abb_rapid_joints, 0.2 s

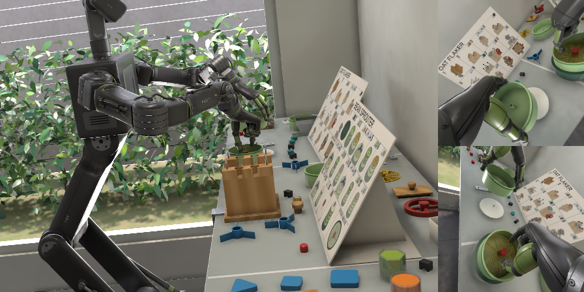R joints 75 52 -81 111 75 -54 10, 474 -129 102, 0 1 -100, 64 77 0, 25, tips 15 19 124, 16 76 126, 7 42 68, -9 41 60, -22 41 54. L joints 67 40 -64 115 51 -82 47, 488 102 136, -1 0 -100, -94 35 1, 96, tips 15 16 121, 21 -111 121, 4 -110 125, -13 -106 122, -28 -103 103. Torso joints 447. Base. Camera 542 -1903 583, -8 96 -26, 99 5 -13
T_ROB_R: MoveAbsJ [75.5,52.1,-80.7,111.0,75.2,-54.3,10.0], vmax, fine, tool0;
T_ROB_R: g_MoveTo 25.4;
T_ROB_R: Set_thumb [14.9,18.8,124.2];
T_ROB_R: Set_index [15.6,75.8,125.8];
T_ROB_R: Set_middle [6.7,42.5,67.7];
T_ROB_R: Set_ring [-9.5,40.6,59.5];
T_ROB_R: Set_little [-21.9,40.6,54.0];
T_ROB_L: MoveAbsJ [66.7,40.0,-63.9,115.2,51.1,-81.8,47.1], vmax, fine, tool0;
T_ROB_L: g_MoveTo 96.0;
T_ROB_L: Set_thumb [15.4,16.3,120.8];
T_ROB_L: Set_index [21.0,-111.0,121.1];
T_ROB_L: Set_middle [4.0,-109.9,124.8];
T_ROB_L: Set_ring [-12.6,-106.4,122.3];
T_ROB_L: Set_little [-28.4,-102.8,102.9];
Set_torso [447.1];
Set_base [0.0,0.0,0.0];

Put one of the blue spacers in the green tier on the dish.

T_ROB_R: MoveAbsJ [79.2,48.0,-80.8,102.7,81.8,-55.5,3.0], vmax, fine, tool0;
T_ROB_R: g_MoveTo 28.7;
T_ROB_R: Set_thumb [14.9,17.0,124.2];
T_ROB_R: Set_index [15.6,77.2,125.7];
T_ROB_R: Set_middle [6.2,43.2,73.3];
T_ROB_R: Set_ring [-10.0,41.0,63.1];
T_ROB_R: Set_little [-20.9,39.5,57.7];
T_ROB_L: MoveAbsJ [66.7,39.9,-63.9,115.1,51.2,-81.7,47.0], vmax, fine, tool0;
T_ROB_L: Set_thumb [13.6,9.9,122.3];
T_ROB_L: Set_index [20.0,-106.1,122.2];
T_ROB_L: Set_middle [5.5,-100.6,125.7];
T_ROB_L: Set_ring [-12.1,-102.8,123.0];
Set_base [0.1,0.0,0.0];
